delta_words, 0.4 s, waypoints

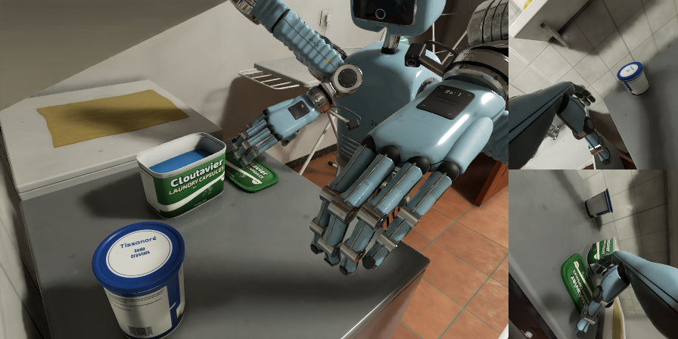R 41 378 673, -32 84 43, -76 4 -65, 108, tips 16 17 124, 25 161 124, 7 161 125, -11 161 120, -28 157 102. L 132 221 257, 0 100 0, 79 0 62, 108, tips 16 -21 127, 24 -156 127, 6 -157 126, -11 -158 122, -28 -157 102. Camera 434, 2 54 84, 100 -4 0

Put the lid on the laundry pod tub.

R down 29 away 1 tipaway 0t500500500i500500500m500500500r500500500l499502497 L left 1 tipnear 1 tipright 1t500501499i500500500m500500500r500500500l500500499
